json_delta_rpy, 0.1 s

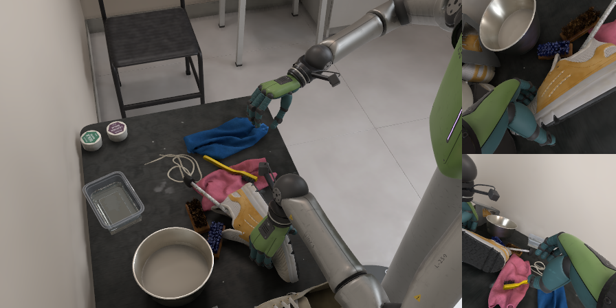R 491 -134 175, 27 47 -84, 75 44 49, 42, tips 15 18 125, 21 75 125, 4 76 125, -12 76 122, -27 79 109. L 438 159 61, -35 -25 -90, -75 -51 43, 79, tips 14 6 124, 20 -91 126, 3 -85 125, -13 -83 122, -28 -85 109. Camera 462 805 1101, 9 -66 -75, -99 -13 0

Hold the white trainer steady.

{"left": {"position": {"x": -1.1, "y": -1.0, "z": 1.2}, "rotation": {"roll": 0.5, "pitch": -1.2, "yaw": -0.5}, "grip": 0.66}}
